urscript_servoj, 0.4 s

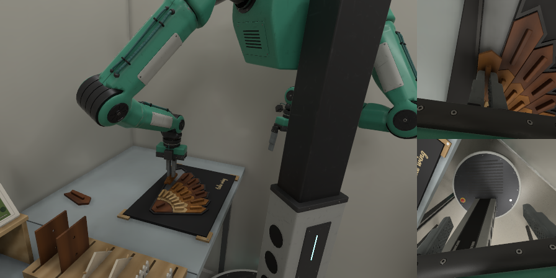R joints -40 3 -18 132 0 -91 9, 176 -131 179, -3 15 -99, 12 -98 -16, 110. L joints -7 45 -43 106 27 -70 11, 300 289 59, 0 0 -100, -55 -84 0, 7. Torso joints 945. Base. Camera -624 543 561, 86 -38 -34, -38 -92 7
servoj([-0.7061, 0.0582, -0.3140, 2.3072, -0.0019, -1.5955, 0.1590]) # right
rq_move(0) # right
servoj([-0.1141, 0.7802, -0.7534, 1.8510, 0.4776, -1.2223, 0.1999]) # left
rq_move(239) # left
set_torso([0.945])
set_base([0.000, 0.000, 0.0000])

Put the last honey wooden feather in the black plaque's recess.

servoj([-0.7064, 0.0581, -0.3146, 2.3074, -0.0029, -1.5952, 0.1592]) # right
servoj([-0.1165, 0.7863, -0.7609, 1.8371, 0.4793, -1.2023, 0.1761]) # left
rq_move(240) # left
set_base([0.000, 0.000, -0.0003])
